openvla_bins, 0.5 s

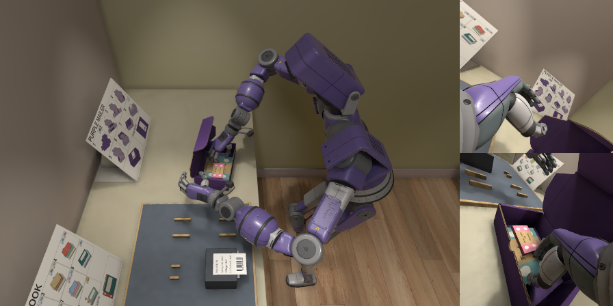R -36 24 1558, -2 68 74, -83 40 -39, 37, tips 15 22 123, 21 74 124, 4 75 125, -13 77 122. L -142 85 1293, -25 -55 80, 97 -9 23, 47, tips 15 -16 124, 21 -78 125, 4 -78 125, -12 -78 121. Base. Camera 2048, 1 -67 -74

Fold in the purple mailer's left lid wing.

128 128 128 128 128 128 115 128 128 128 128 128 128 128 128 128 128 128 128 121 141 146 142 132 127 125 128 128 128 128 128 128 128 128 128 128 128 128 128 128 128
